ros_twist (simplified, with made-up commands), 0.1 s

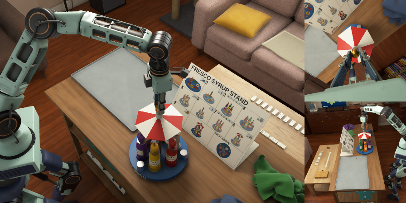R 575 -48 345, 1 0 -100, 3 -100 0, 27. Base. Camera 376 -715 1184, 16 63 -76, 97 -26 -1

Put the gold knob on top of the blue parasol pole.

twist: {linear: {x: 0.000, y: 0.009, z: -0.028}, angular: {x: 0.00, y: 0.00, z: 0.00}}
gripper: {position: 0.001}
cmd_vel: {linear: {x: 0.000, y: 0.000}, angular: {z: 0.00}}
